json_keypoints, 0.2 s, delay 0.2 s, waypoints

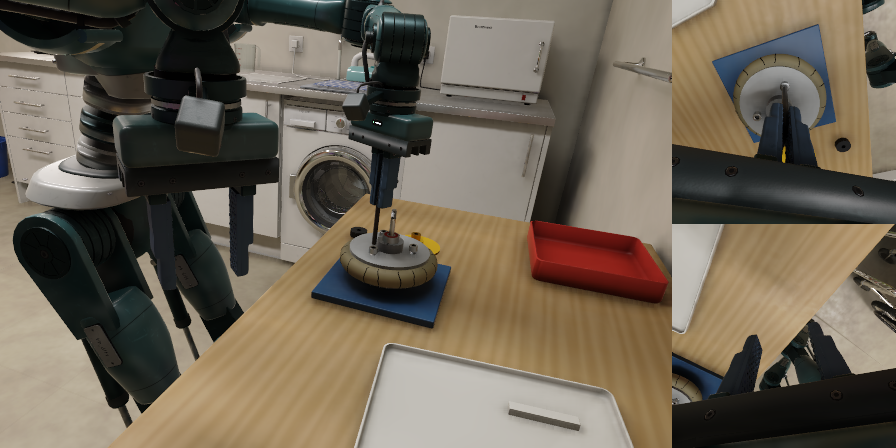R 307 -410 182, 0 0 -100, -77 -64 1, 49. L 431 -101 153, -1 -1 -100, -76 65 0, 5. Base. Camera 463 -737 371, -14 91 -38, 98 17 6
{"right": {"points": [307.5, -409.9, 302.4, 333.5, -388.4, 182.2, 280.5, -432.1, 182.5]}, "left": {"points": [432.0, -100.2, 273.3, 421.3, -93.1, 153.3, 440.5, -109.7, 153.3]}, "base": [0.0, 0.0, 0.000]}

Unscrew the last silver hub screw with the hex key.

{"right": {"points": [307.7, -410.5, 302.0, 333.7, -389.0, 181.8, 280.7, -432.6, 182.2]}, "left": {"points": [432.6, -104.3, 273.1, 432.3, -95.0, 153.1, 430.8, -115.0, 153.2]}, "base": [0.1, 0.0, 0.000]}
